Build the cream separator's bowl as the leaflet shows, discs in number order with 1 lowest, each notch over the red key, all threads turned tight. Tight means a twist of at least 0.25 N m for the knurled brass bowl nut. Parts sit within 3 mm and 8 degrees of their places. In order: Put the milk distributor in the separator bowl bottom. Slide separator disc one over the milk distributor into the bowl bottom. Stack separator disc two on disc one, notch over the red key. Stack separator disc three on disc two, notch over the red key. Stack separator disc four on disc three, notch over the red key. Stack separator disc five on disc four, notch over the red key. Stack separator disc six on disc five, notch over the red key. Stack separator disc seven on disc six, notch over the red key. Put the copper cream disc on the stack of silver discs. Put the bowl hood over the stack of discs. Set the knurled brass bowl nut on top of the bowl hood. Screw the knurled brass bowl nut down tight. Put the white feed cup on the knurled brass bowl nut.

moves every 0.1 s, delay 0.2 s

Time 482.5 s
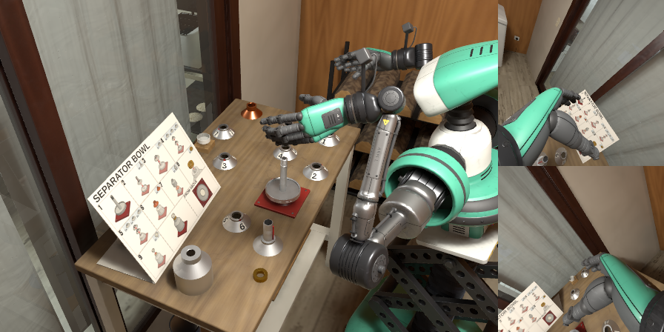C539 R573667579411532469469504595096t515488623i521606624m504606625r487607622l472604602e664702624 L519634468438533571572488568096t515512623i521394624m504394625r487393622l472396602e555688411

hold
Rm500498500
Ri498500500m500481499r500489501l500498501
Ri496500500m500456485r500458494l502476507
Ri495500500m502445462r502437467l506446496
Rm502459456r503450448l507439468
Ri498500500m502483469l505462455
Rl501489465
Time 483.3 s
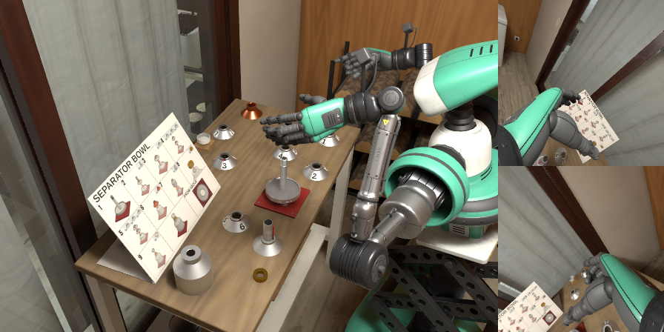C539 R573667579411532469469504595076t515488623i517605624m505552599r488550602l476562605e664702624 L519634468438533571572488568096t515512623i521394624m504394625r487393622l472396602e555688411

Rm500499494l500500486
Rm500500496r500500495l501500495
Rl501501496 Lm500502500
Rr500501497l500501497 Li498500500m500519499r500511501l500502501
Li496500500m500544485r500542494l502524507
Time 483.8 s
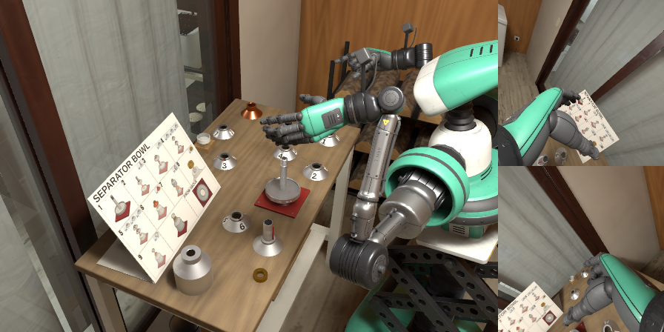C539 R573667579411532469469504595072t515488623i515605624m506544575r490540568l479538562e664702624 L519634468438533571572488568096t515512623i521394624m504394625r487393622l472396602e555688411

Li495500500m502555462r502563467l506554496
Lm502541456r503550448l507561468
Li498500500m502517469r502523457l505538455
Ll501511465
Lm500501494l500500486
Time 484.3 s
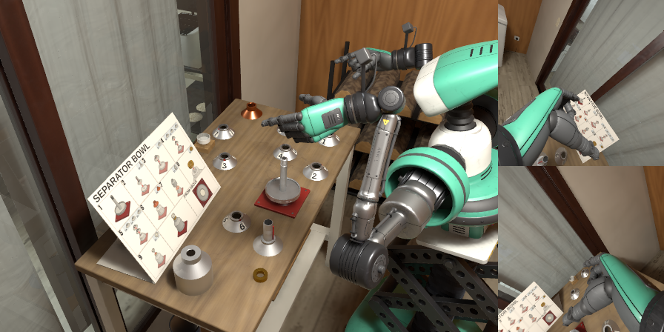C539 R573667579411532469469504595072t515488623i515605624m506544575r490540566l479539560e664702624 L519634468438533571572488568072t515512623i516396624m506455585r490460580l478459586e555688411

Li500501500m500500496r500499495l500499494
L496503503499500500500t500494501i500506501
L490509509497500499500t500489501i500511501
L482519516495501497500t500488501i500514501
L476528522492501496500t500487500i500514500
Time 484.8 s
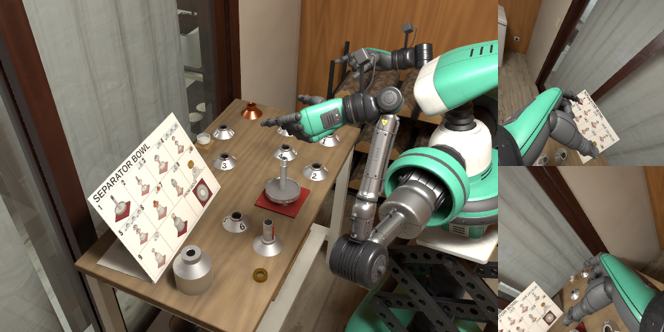C539 R573667579411532469469504595072t515488623i515605624m506544575r490540566l479539560e664702624 L518635469438534571572489568066t515509624i516399625m506456575r490460566l478461560e554689411

L473535524491501496500t500487500i500513500
L474539524490501496500t500488500i500506500
L475542522490501496500t500494500i500505500
L477544521490500496500t500499500i500502500
L480545519491500496500t500494500i500509500m500500498r500500499l501500499
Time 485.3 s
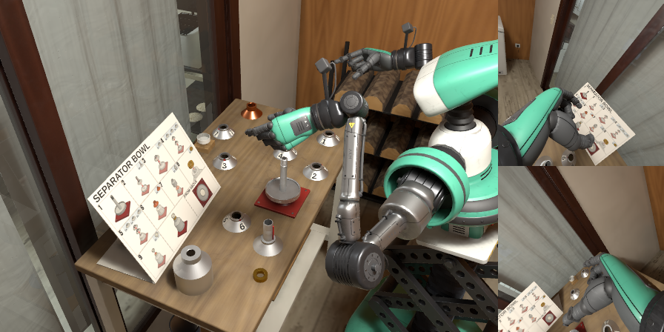C539 R572667580411532469469504595072t515488623i515605624m506544575r490540566l479539560e664702624 L505653480442549565573494569037t515489624i516418625m506456575r490460566l478461560e553692412

L483545516491500496500t500499500i500501500m500500499r501500500
L487538512493500496500t500495500i500505500r500500499
L492527508495500497500t500501500i500496500m500500501r500500501
L496514504497500499500
L499505501
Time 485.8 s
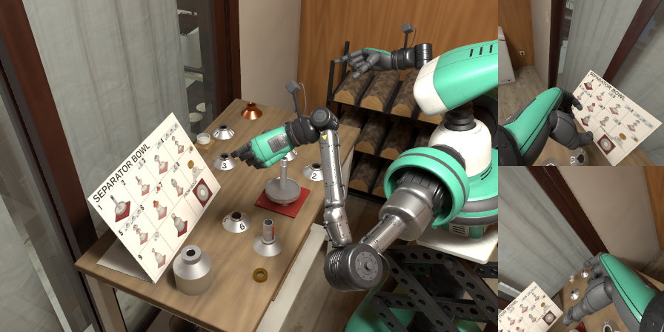C539 R572667580411532469469504595072t515488623i515605624m506544575r490540566l479539560e664702624 L495677489447563556572499569030t515485624i516423625m506456574r490460566l479461559e553697412

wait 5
L500499500
hold
L500499500
hold
hold
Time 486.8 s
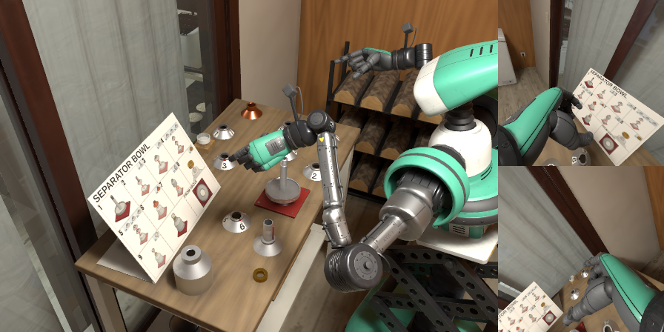C539 R572667579411532469469504595072t515488623i515605624m506544575r490540566l479539560e664702624 L495678489447564556572500569033t515486624i516420625m506456574r490460567l479461559e553697412

R501499500 L500499499
R501495499e503493500 L501495499e501496499
R501488499e507485499 L502488499e502489499
R502481498501500501500e511478497 L502482499e503482498
R503477498e512474496 L502477498e504476497
R502474499e509472496 L502474499e505470496
R500474500e507473496 L501474500e505468496
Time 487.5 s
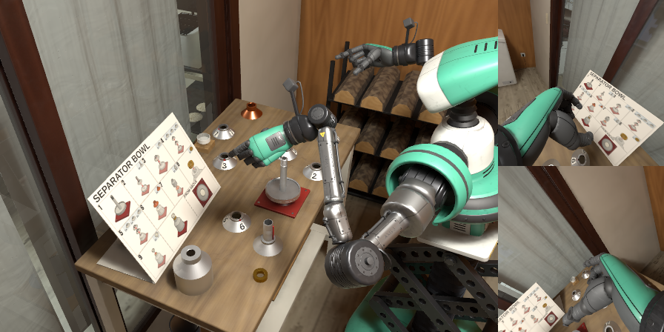C539 R573662579410532469469504595072t515488623i515605624m506544575r490540566l479539560e666697623 L495673489447564556572500569033t515486624i516420625m506456574r490460567l479461559e553692412

R500477501e508475495 L499477500500500500500e505471496
R500479500e509476495 L499478500e506471495
R500479500e509475495 L500478500e506470495
R500479500e508476496 L501479500e506470495
R500479500e506477496 L500479500e506470495
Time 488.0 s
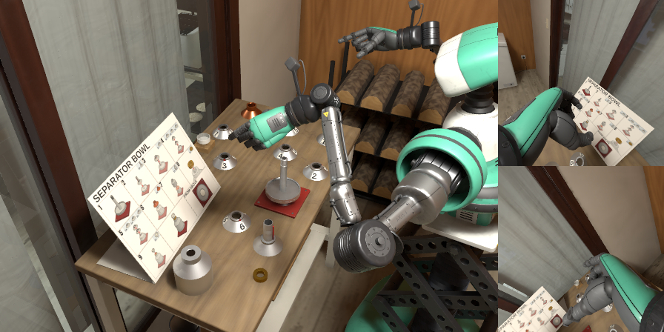C539 R573647579410532469469503595072t515488623i515605624m506544575r490540566l479539560e672679620 L495658489447564556572500569033t515486624i516420625m506456574r490460567l479461559e556672409

R500480501e505478496 L499480501e506469495
R500481501e505480496 L500481501e506470495
R500480500e505479496 L500480500e507469495
R500479500e505476496 L500478500e507466495
R500481500e505479497 L500481500e506468496
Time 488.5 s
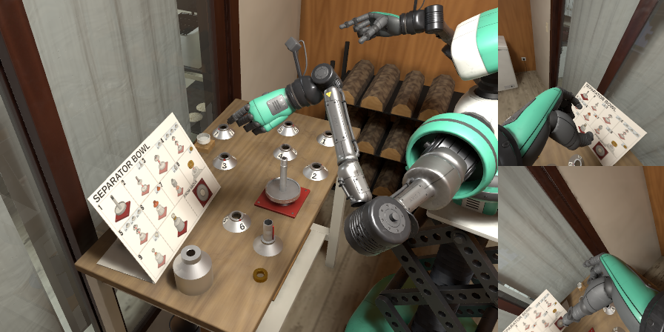C539 R573637579410532469469503595072t515488623i515605624m506544575r490540566l479539560e674670619 L495649489447564556572500569033t515486624i516420625m506456574r490460567l479461559e559659407

R499482501e503480497 L500483501e506468496
R499482501499500500500e503480497 L499481501e507468496
R499484501e503482497 L499484500e505471497
R500487501e505483497 L499486500e504476498
R500491500500500499500e505486497 L499491500e502483498
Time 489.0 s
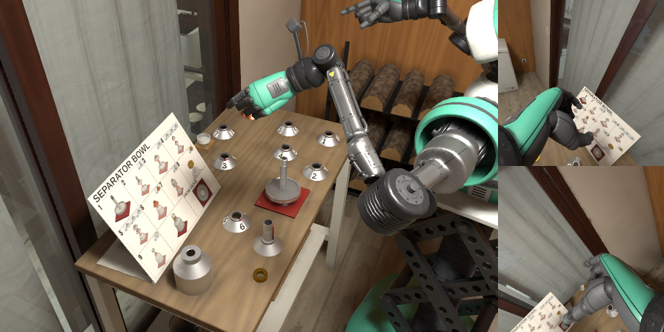C539 R573627579410532469469504595072t515488623i515605624m506544575r490540566l479539560e676659617 L495638489447564556572500569033t515486624i516420625m506456574r490460567l479461559e563641405

Re503494499 Le501492499
R499499500
hold
hold
hold
